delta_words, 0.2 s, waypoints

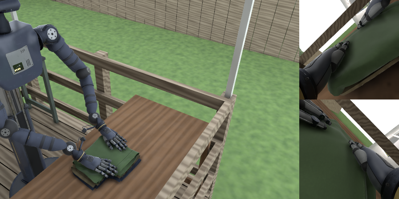R -248 1221 989, 28 96 -8, 92 -29 -25, 30, tips 56 104 74, 26 144 97, 4 153 102, -18 145 97, -40 122 86. L -200 1226 1168, 29 93 -24, -70 37 61, 30, tips 56 -104 74, 27 -143 97, 4 -153 102, -18 -145 98, -40 -124 84. Base. Camera 1224, 1 59 81, 100 -2 0

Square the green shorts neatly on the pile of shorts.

R right 0t500501500i500500500m500500500r500500500l501500500 L down 1 away 1 close 1t500500500i500500500m500499500r500500500l500500500 B500500500
